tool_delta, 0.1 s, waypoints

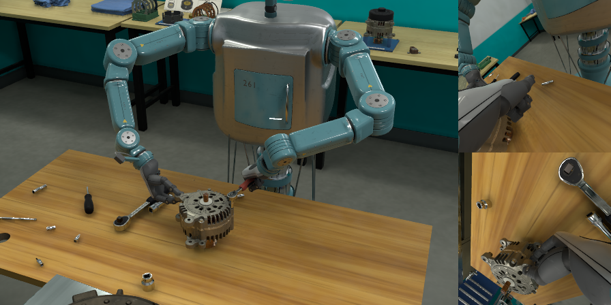R -150 830 1257, 83 0 -55, -1 100 0, 1, tips 22 36 123, 21 56 125, 4 48 121. L 77 861 1294, 13 99 5, 78 -7 -63, 0, tips 54 -100 78, 24 -43 56, 5 -40 53. Base. Camera 958, -1 48 87, 100 1 0

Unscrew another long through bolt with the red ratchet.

R498500505501499501499t505531484i499481491m500501500 L476571502491499572500t500500500i500496499m500494499 B500500500
